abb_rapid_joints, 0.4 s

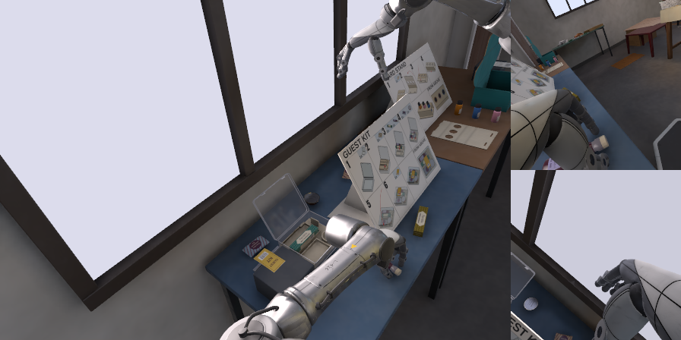R joints 66 87 -30 99 -95 87 -151, 576 -382 420, 0 0 -100, 100 0 0, 104, tips 9 -10 133, 25 112 135, 7 113 135, -11 113 131. L joints 63 28 -83 119 78 -46 -4, 359 -120 19, -22 -2 -97, 26 96 -8, 18, tips 15 -27 134, 17 -75 135, 7 -47 80, -11 -43 71. Torso joints 666. Base. Camera 234 458 780, 56 -58 -59, -78 -60 -15
T_ROB_R: MoveAbsJ [66.0,87.3,-30.5,98.8,-94.6,87.1,-151.3], vmax, fine, tool0;
T_ROB_R: g_MoveTo 103.7;
T_ROB_R: Set_thumb [8.8,-10.0,133.1];
T_ROB_R: Set_index [24.9,112.2,134.9];
T_ROB_R: Set_middle [6.5,112.7,135.3];
T_ROB_R: Set_ring [-11.4,113.1,131.4];
T_ROB_L: MoveAbsJ [63.0,28.3,-83.0,119.2,77.8,-45.8,-4.4], vmax, fine, tool0;
T_ROB_L: g_MoveTo 18.2;
T_ROB_L: Set_thumb [14.7,-26.9,133.7];
T_ROB_L: Set_index [16.6,-75.3,135.3];
T_ROB_L: Set_middle [7.1,-47.2,79.7];
T_ROB_L: Set_ring [-10.9,-43.4,71.2];
Set_torso [665.5];
Set_base [0.0,0.0,0.0];

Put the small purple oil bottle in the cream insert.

T_ROB_L: g_MoveTo 2.1;
T_ROB_L: Set_thumb [17.1,-38.0,134.7];
T_ROB_L: Set_index [17.2,-62.6,135.4];
T_ROB_L: Set_middle [7.0,-47.3,79.9];
T_ROB_L: Set_ring [-10.9,-43.2,70.5];
